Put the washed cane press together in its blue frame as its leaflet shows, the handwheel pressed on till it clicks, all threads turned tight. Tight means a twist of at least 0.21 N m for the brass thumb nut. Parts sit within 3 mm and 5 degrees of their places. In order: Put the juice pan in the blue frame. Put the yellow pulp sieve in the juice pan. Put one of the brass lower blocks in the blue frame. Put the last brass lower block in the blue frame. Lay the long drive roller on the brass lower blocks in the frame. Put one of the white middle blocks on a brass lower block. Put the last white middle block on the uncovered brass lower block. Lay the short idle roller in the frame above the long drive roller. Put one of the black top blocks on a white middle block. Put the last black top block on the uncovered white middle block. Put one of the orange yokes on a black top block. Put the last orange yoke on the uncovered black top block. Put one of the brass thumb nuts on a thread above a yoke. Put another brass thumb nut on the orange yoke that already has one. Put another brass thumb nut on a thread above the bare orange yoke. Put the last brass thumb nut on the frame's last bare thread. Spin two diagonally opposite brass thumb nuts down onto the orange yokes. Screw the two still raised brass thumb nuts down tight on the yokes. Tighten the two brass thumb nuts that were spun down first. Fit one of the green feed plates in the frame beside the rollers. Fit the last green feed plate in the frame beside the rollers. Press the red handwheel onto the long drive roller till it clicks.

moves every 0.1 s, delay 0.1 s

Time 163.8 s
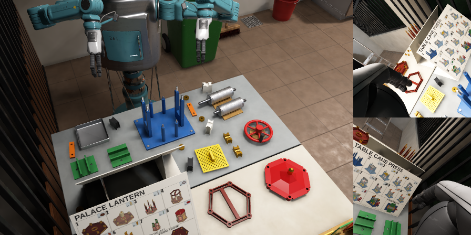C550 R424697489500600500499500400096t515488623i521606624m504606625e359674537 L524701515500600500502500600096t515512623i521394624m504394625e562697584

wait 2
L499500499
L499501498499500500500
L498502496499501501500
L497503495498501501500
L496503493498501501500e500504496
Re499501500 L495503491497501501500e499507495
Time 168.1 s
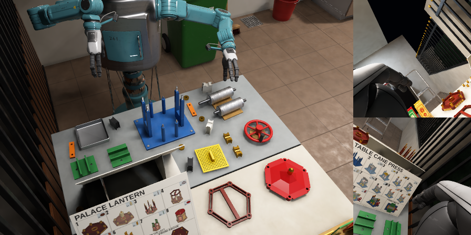C550 R424697489500600500499500400096t515488623i521606624m504606625e359674537 L558728502501573432485568572096t515512623i521394624m504394625e558730622

L509498507499499495500e500493509
L507498506500499496500e500494507
L505498505500499497500e500495506
L504498504499499498500
L503499502
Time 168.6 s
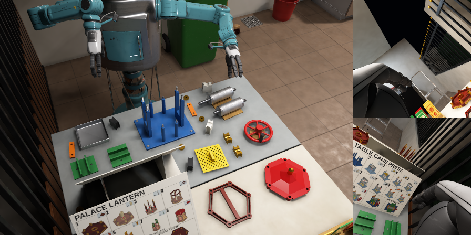C550 R424697489500600500499500400096t515488623i521606624m504606625e360674537 L563727506510571430489570570096t515512623i521394624m504394625e558726627

L502499500500500499500
L501500500
hold
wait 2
R500501499
R499505497499499500500
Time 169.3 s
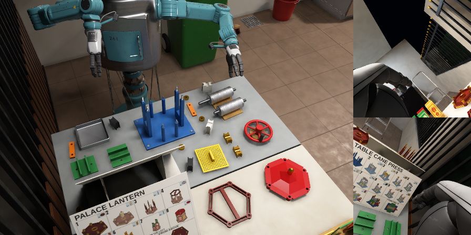C550 R424697489500600500499500400096t515488623i521606624m504606625e360675537 L564727507511571430490571570096t515512623i521394624m504394625e558726628

R497513494498496500500e493514495
R495521491497494499500e489528491
R492527488496493499500e486538490 Le500500499
R489531486495493499500e484543492
R487533486493494498500e482549495
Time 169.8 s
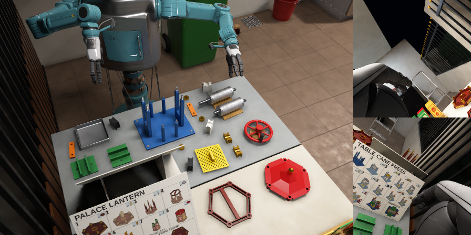C550 R422705485501600496506496400096t515488623i521606624m504606625e355685534 L564727507511571430490571570096t515512623i521394624m504394625e558726628

R484532487492495498500e480552499
R480531488491496499500e481551503
R479528490491498500500e483547506
R480523493492499500500e485540508
R483517496494500500500e488531509
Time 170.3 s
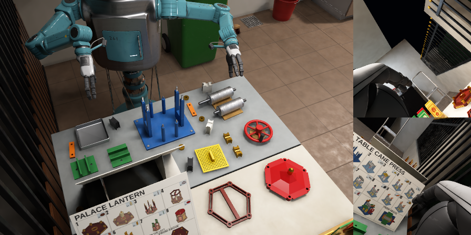C550 R413721478504598481514481403096t515488623i521606624m504606625e346711534 L564727507511571430490571570096t515512623i521394624m504394625e558726628

R488511497495500500500e492521507
R494506499e496511504 L500500500
hold
hold
R500500500
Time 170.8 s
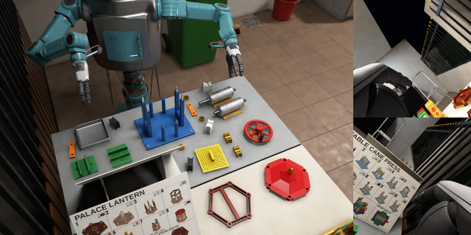C550 R408726477504597474515474405096t515488623i521606624m504606625e342721537 L564727507511571430490571570096t515512623i521394624m504394625e558726628

hold
R498503501502499498500t500504501i500496501m500496500
R494511504506497493500t500510501i500490501m500490500
R491520506509494488500t500511501i500488501m500488500
R489531507513492483500t500512500i500488500m500488500
R488540508516490480500t500512500i500489500m500488500
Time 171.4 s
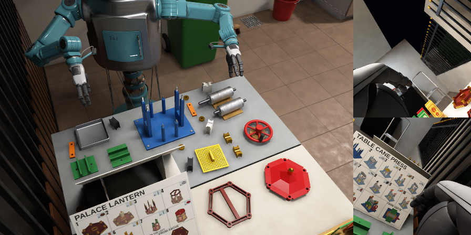C550 R405732479517597485518482403082t515498624i521594626m504596625e338725540 L563727507511571430490571570096t515512623i521394624m504394625e558726628

R488548509516490480500t500512500i500489500m500488500
R488554510513491482500t500513500i500488500m500488500
R487557512507493488500t500512500i500489500m500488500
R486556515499495495500t500511500i500488500m500488500
R486553519490497503500t500510500i500488500m500488500
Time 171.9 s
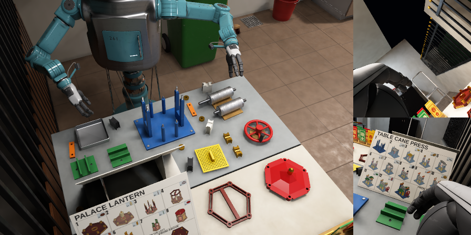C550 R400759485545589510530495405047t515516624i521577626m504578625e327741555 L563727507511571430490571570096t515512623i521394624m504394625e558726628

R485550522483499509500t500509500i500492500m500489500
R484544524479500515500t500508500i500494500m500495500
R484536524479501517500t500503500m500496500
R485525522482501516500i500499500m500499500
R488518518486501513500t500505499i500495499m500497499
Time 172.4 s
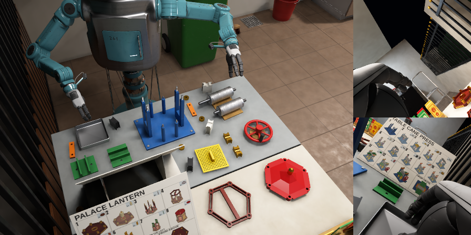C550 R391782496525595480535472410025t515526624i521566626m504566625e318751575 L563727507511571430490571570096t515512623i521394624m504394625e558726628

R491513511491501509500t500501500i500499500m500499500
R495510506495501506500t500504499i500497499m500498499
Rt500499500i500502500m500501500
hold
R500500500
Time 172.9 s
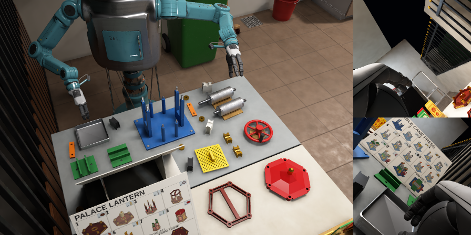C550 R387787500513594468537466414020t515529624i521564625m504565625e317755585 L564727507511571430490571570096t515512623i521394624m504394625e558726628

hold
R500504500
R501512501
R502520502
R501524501
R500524500
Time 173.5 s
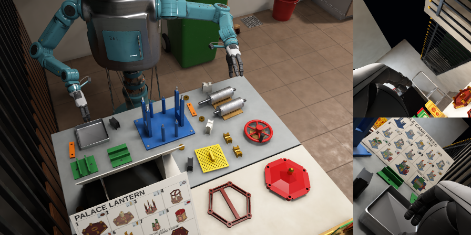C550 R387792500513594469537466414023t515528624i521565625m504566625e318757586 L563727507511571430490571570096t515512623i521394624m504394625e558726628

R500520500
R500513501t500504500i500496500m500496500
R500506501
R500502500i500496500m500496500
Rt500503500i500496500m500496500
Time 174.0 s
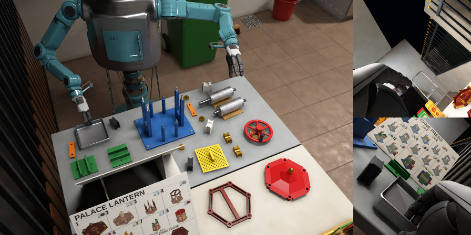C550 R387801500513594469537466414018t515530624i521563625m504563625e320760588 L564727507511571430490571570096t515512623i521394624m504394625e558726628

Rt500503500i500496500m500496500
Rt500503500i500496500m500496500
Rt500503500i500495500m500496500
Rt500503500i500495500m500495500
Rt500503500i500495500m500495500
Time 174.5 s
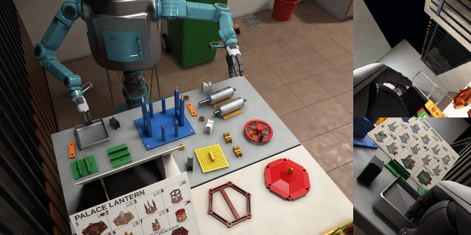C550 R387801500513594468537466414008t515535624i521558625m504558625e321760588 L564727507511571430490571570096t515512623i521394624m504394625e558726628

Rt500504500i500494500m500495500
Rm500495500
Ri500498499m500500499
Rt501512495i499490495m500495497
Rt503528486i498480489m501490494
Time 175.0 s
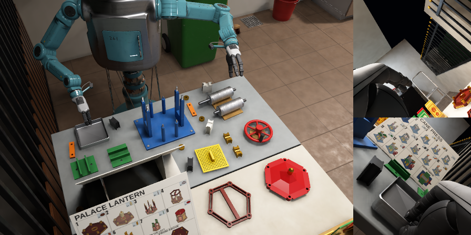C550 R388801500513594468537466414001t515537625i521553626m504553626e321760588 L564727507511571430490571570096t515512623i521394624m504394625e558726628

Rt506541475i497471483m501485491
hold
Rt506538477
hold
hold
R500489500
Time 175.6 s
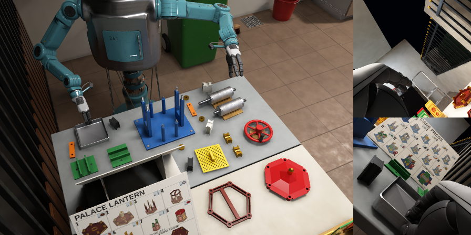C550 R387801500513594469537466414000t516541623i521551625m505552625e321760588 L563727507511571430490571570096t515512623i521394624m504394625e558726628

R500478500e492490493
R501466499
R503458500
R508452501
R513451502499500500500
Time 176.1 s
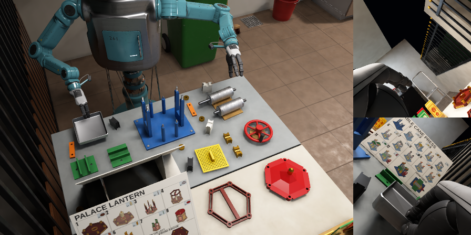C550 R388785500513594469537466414000t516541623i521552625m505553625e317755584 L563727507511571430490571570096t515512623i521394624m504394625e558726628

R519451502499500499500
R523453503499500499500
R527456504
R531458504499500500500
R535460505
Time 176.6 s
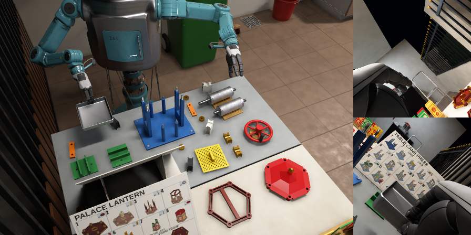C550 R402759502514594467537465414000t516541623i521552625m505553625e326754568 L563727507511571430490571570096t515512623i521394624m504394625e558726628

R537463505499500499500e535495462
R539466505
R540467505498500500500
R542469506
R543472507499500499500e546483472
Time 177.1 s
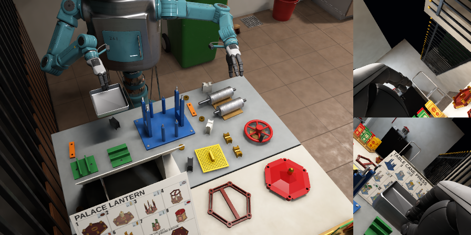C550 R420742505514593466537463415000t516541623i521552625m505553625e343751552 L563727507511571430490571570096t515512623i521394624m504394625e558726628

R545474507499500499500e539472471
R546476507e532460471
R547479507499499499500e530454474
R548482507499499499500e531453479
R549486507499500499500e534456485
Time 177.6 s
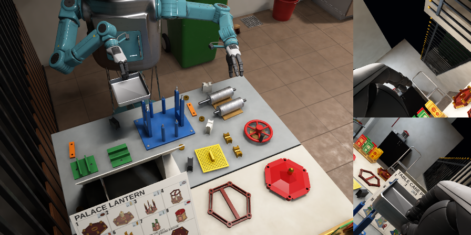C550 R445730508515592465537462415000t516541623i521552625m505553625e364734537 L564727507511571430490571570096t515512623i521394624m504394625e558726628

R550489507499500499500e537461491
R551496508e537464496
R549505507499499499500e535466500
R540515505e526474502
R528523504499500499500t506535479i497470482m500484491e517484502
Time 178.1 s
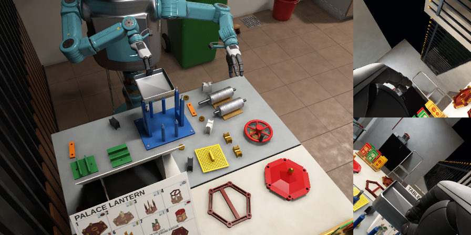C550 R471728512515592463536461416000t516542622i521552626m505553625e384713532 L564727507511571430490571570096t515512623i521394624m504394625e558726628

R515525503499500499500e508491501
R506521501e502494500
R501512500e499496500
hold
hold
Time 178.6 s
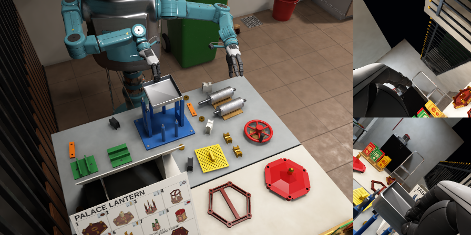C550 R477738513515591463536460416000t516542622i521552626m504553625e389707533 L563727507511571430490571570096t515512623i521394624m504394625e558726628

hold
R500505498498499502500
R501511496497498505500
R501519496500498505500
R501524497504499504500
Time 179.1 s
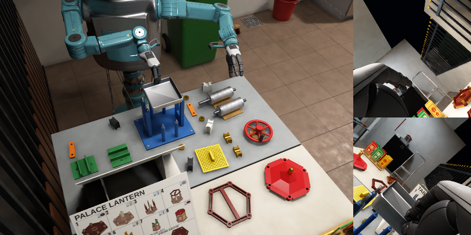C550 R477743511512592462540460417000t516542622i521552626m504553625e389708533 L564727507511571430490571570096t515512623i521394624m504394625e558726628

R501528497510500505500
R502530496515500506500e506509502
R503533495515500506500m501483490e507510503
R502535494513500505500e508514504
R502536495511500504500e507514504
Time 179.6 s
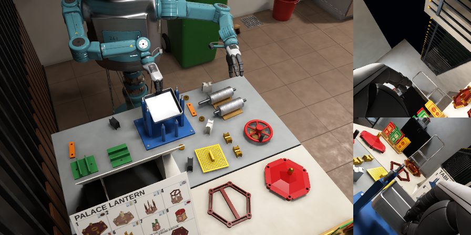C550 R477758510502598482543482411000t516542622i521552626m504553626e391713534 L564727507511571430490571570096t515512623i521394624m504394625e558726628

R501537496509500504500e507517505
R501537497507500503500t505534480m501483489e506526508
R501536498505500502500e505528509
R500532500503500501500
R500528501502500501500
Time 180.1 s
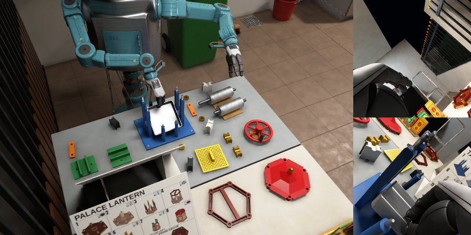C550 R478778509496600496543499410000t516542622i521552626m504553625e395724538 L564727507511571430490571570096t515512623i521394624m504394625e558726628

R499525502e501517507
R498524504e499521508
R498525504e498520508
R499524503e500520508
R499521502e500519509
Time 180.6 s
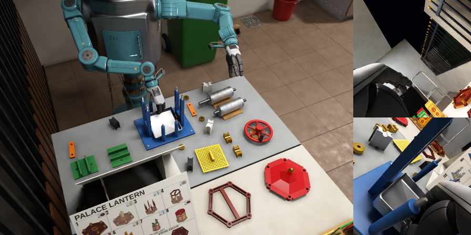C550 R477791511496600498543500410000t516541623i521552625m504552625e396734542 L563727507511571430490571570096t515512623i521394624m504394625e558726628

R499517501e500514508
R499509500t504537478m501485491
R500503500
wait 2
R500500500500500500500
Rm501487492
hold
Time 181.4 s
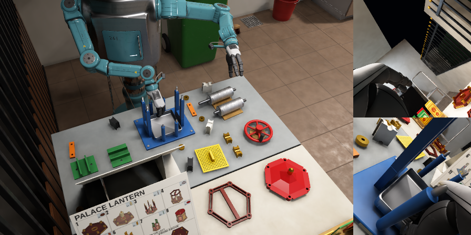C550 R477797511496600497543499410000t516540623i521551625m504551624e396740545 L563727507511571430490571570096t515512623i521394624m504394625e558726628

hold
Rt503533483i497475486m499488493
Rt501515494i499489495m499494497
Rt500499500i500501500m499500500
Rm498501500
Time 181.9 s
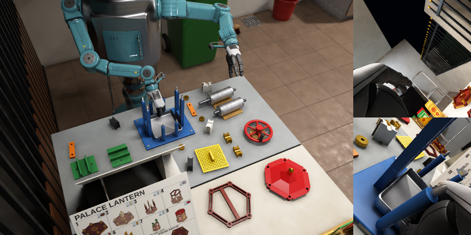C550 R477797511496600497543499410000t517539624i521551625m508551624e396740545 L563727507511571430490571570096t515512623i521394624m504394625e558726628

R500501500t500499500i500502500m499502500
Rt500499500i500502500m500502500
Rt500496500i500505500m500505500
Rt499493500i500510499m499509500
Ri500508500m499508501
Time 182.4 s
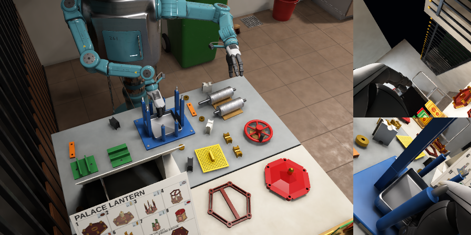C550 R477797511496600497543499410004t516536624i521555625m506554624e396740545 L564727507511571430490571570096t515512623i521394624m504394625e558726628

Rt499497501i500505500
R500499500m499502501
R500491500501500500500
R500481500t500499500i500501500m499502500
R500467500t500493500i500507500m500507500
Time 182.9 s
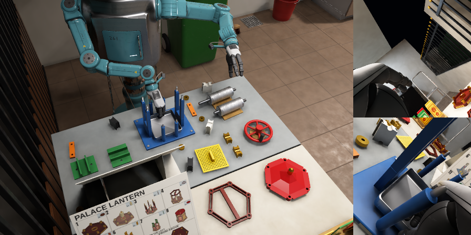C550 R477794511496600498543500410017t515531625i521563625m504562625e395738544 L564727507511571430490571570096t515512623i521394624m504394625e558726628

R499455500m500507500
R498445498500498500500e495468484
R495439495500496500500e492454480
R490438491501495500500e486441479
R485439486501495500500e481440483
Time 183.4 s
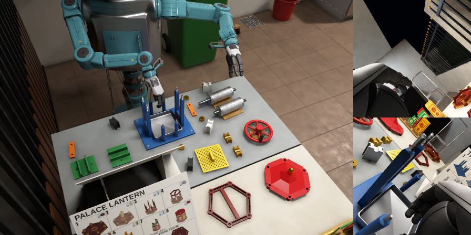C550 R476771510497600497546499411030t515524625i521569625m504569626e393726537 L564727507511571430490571570096t515512623i521394624m504394625e558726628

R480442481501495500500e477444488
R475445477501495500500e473449493
R471449473501495499500e469457497
R467452470501495499500e468463500
R464457467501495499500e472475500
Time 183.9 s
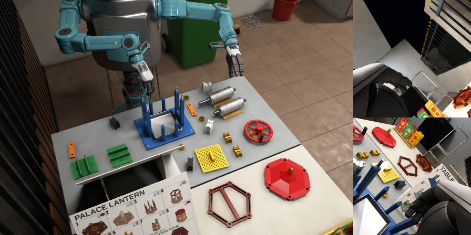C550 R465741500497600498554500416031t515524625i521569625m504569626e380697532 L564727507511571430490571570096t515512623i521394624m504394625e558726628

R463461465501494499500e473485501
R460465462501494500500
R458468461500495500500
R457475461500495499500
R457481461500495499500
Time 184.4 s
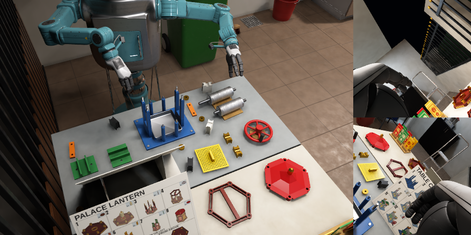C550 R442719479499600499563500422031t515524625i521569625m504569626e365689532 L563727507511571430490571570096t515512623i521394624m504394625e558726628

R461490464500496500500
R467497470500497500500
R477506479500497500500
R486512487
R494511494500499501500
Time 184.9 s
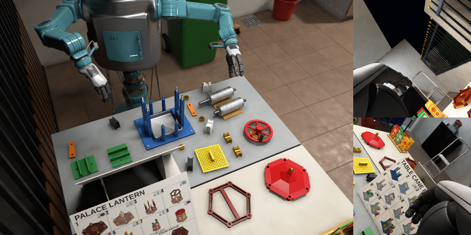C550 R425717463500600500568500427031t515524625i521569625m504569626e364691532 L563727507511571430490571570096t515512623i521394624m504394625e558726628

hold
hold
hold
hold
B500504502
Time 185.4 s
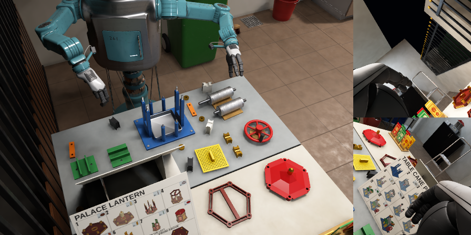C550 R424719462499600500569501427031t515524625i521569625m504569626e364691532 L564727507511571430490571570096t515512623i521394624m504394625e558726628

B501511507
B502521512
B502531518
R502500499500500500500 B502539523
B503546527
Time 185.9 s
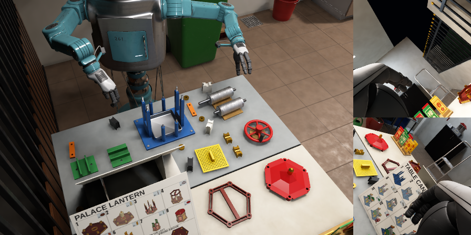C550 R438719461500600500571500430031t515524625i521569625m504569626e375691529 L576726511513571431487571570096t515512623i521394624m504394625e566726631

B503553530
B503559534
R502500501 B503563537
B503565538
B503567539
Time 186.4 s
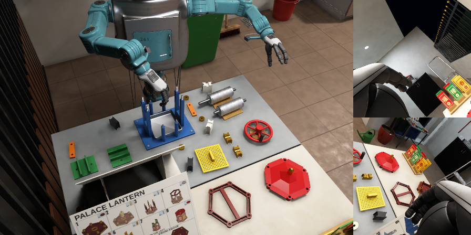C550 R488719463500600500579500439031t515524625i521569625m504569626e417691522 L619727528522571433479571568096t515512623i521394624m504394625e594726647

B503567539
B503566539
B503563537
B503559535
B503554532
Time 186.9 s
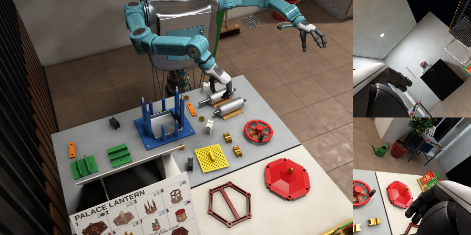C550 R548719472499600500587501451031t515524625i521569625m504569626e469691520 L667727557531571437469571564096t515512623i521394624m504394625e625726670

B503548528
B503541524
B502533520
B501525514
B501515509
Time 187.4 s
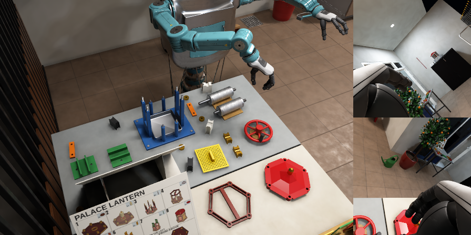C550 R590719485499600500592501461031t515524625i521569625m504569626e508691524 L700727582538571440462571560096t515512623i521394624m504394625e646726691

B501506504
hold
hold
hold
hold
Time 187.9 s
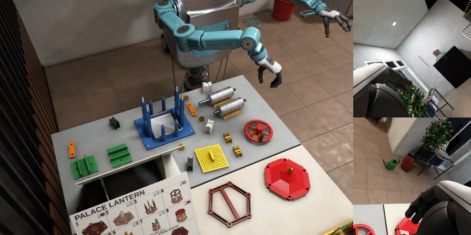C550 R594719486500600500593500462031t515524625i521569625m504569626e510691524 L702726584539571441462571559096t515512623i521394624m504394625e647726692

hold
hold
R500501500 L500501500
R501506500e503514498 L500506500e499513497
R501515499e505530495 L501514499e498530493
R501524498e506542493 L501522498e497541490
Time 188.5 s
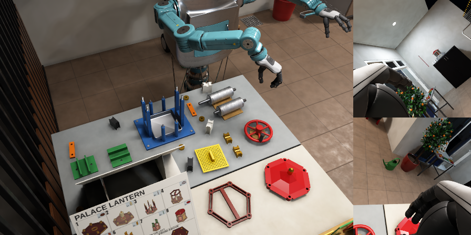C550 R594719486500600500593500462031t515524625i521569625m504569626e510693524 L702728584539571441462571559096t515512623i521394624m504394625e647728692

R500527498e506544493 L500526498501500500500e495544490
R500527500e505541494 L500526500e494541491
R500522501e505535495 L500522501e495535492
R500518501e505531495 L500519501e496532493
R500515501e506529495 L499515500e497532492
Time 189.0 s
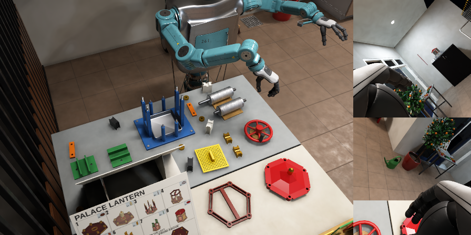C550 R594733486500600500593500462031t515524625i521569625m504569626e513715521 L703740584539571442461570560096t515512623i521394624m504394625e645749687

R499509501e508525496 L499510501499500500500e498530490
R499502501e507514499 L500503501e499519492
Le500507496
hold
hold
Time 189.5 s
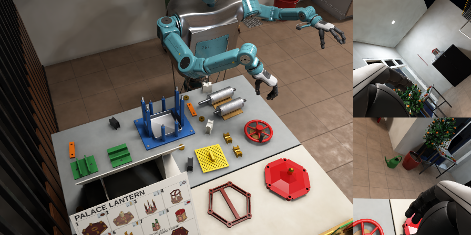C550 R594736486500600500593500462031t515524625i521569625m504569626e516725519 L703744584539571441461571559096t515512623i521394624m504394625e644761683

hold
R500490500
R499476502501499500500
R494465509503496501500
R488459518506492502500
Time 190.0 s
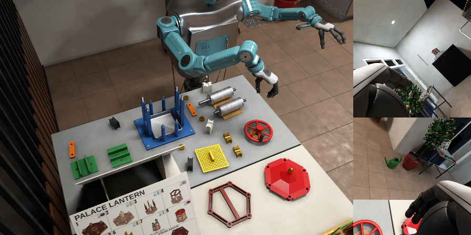C550 R594730487499600501593501463031t515524625i521569625m504569626e517719520 L703745584539571441461571559096t515512623i521394624m504394625e644761683

R481454524508489503500e494462503
R475451527510487503500e487454503
R469450527510487503500e483452504
R465452525510487502500e479458507
R459456520510488501500e476462506
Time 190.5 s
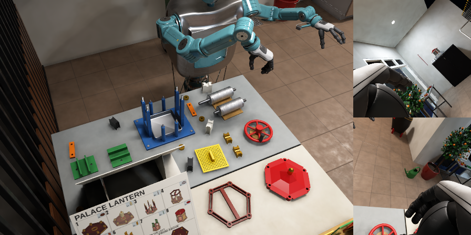C550 R583708499494599514598509482031t515524625i521569625m504569626e513702521 L702745584539571441461571559096t515512623i521394624m504394625e644761683

R452461515509489501500e474471505
R444474506508489500500e471486498
R440488495507489500500e463495496
R441504484505490499500e460501493
R444518476503491499500e462509493
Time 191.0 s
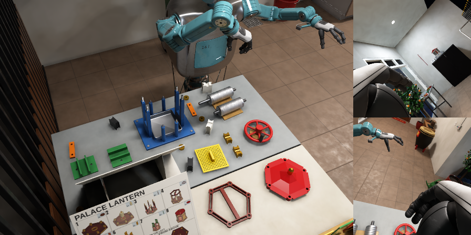C550 R557691505489596526599510505031t515524625i521569625m504569626e497690522 L703745584539571441461571559096t515512623i521394624m504394625e644760683

R453532470502492498500e469516491
R461540466501493498500e476521492
R468545465499493497500
R473547465496494497500
R480551465494495497500
